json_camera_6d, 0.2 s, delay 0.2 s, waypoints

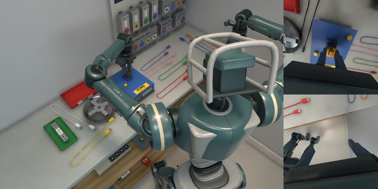R 499 -237 1238, 3 66 75, 73 -53 44, 110. L -83 -136 1271, 2 66 75, 73 -52 44, 25. Base. Camera 1003, -2 -65 -76
{"right": {"position": [0.499, -0.237, 1.238], "rotation": [-0.685, -0.532, 0.497, 0.728, -0.529, 0.437], "gripper": 0.110}, "left": {"position": [-0.083, -0.136, 1.271], "rotation": [-0.683, -0.542, 0.490, 0.730, -0.525, 0.438], "gripper": 0.025}, "base": [0.000, 0.000, 0.000]}

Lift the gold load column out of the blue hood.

{"right": {"position": [0.500, -0.238, 1.237], "rotation": [-0.685, -0.532, 0.497, 0.728, -0.529, 0.437], "gripper": 0.110}, "left": {"position": [-0.074, -0.149, 1.227], "rotation": [-0.682, -0.543, 0.490, 0.731, -0.524, 0.437], "gripper": 0.000}, "base": [0.000, 0.000, 0.000]}
